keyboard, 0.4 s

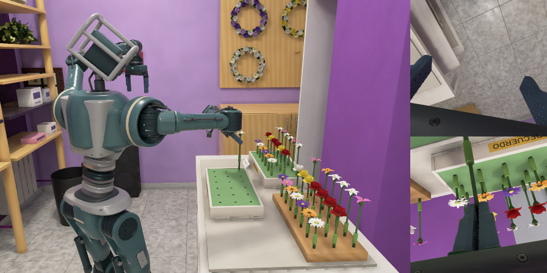R 170 421 1436, 71 70 2, -4 0 100, 3. L -339 174 1526, 0 100 0, -83 0 56, 110. Base. Camera 639, 0 26 96, 100 0 0

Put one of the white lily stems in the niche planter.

R> a1 f28 x3
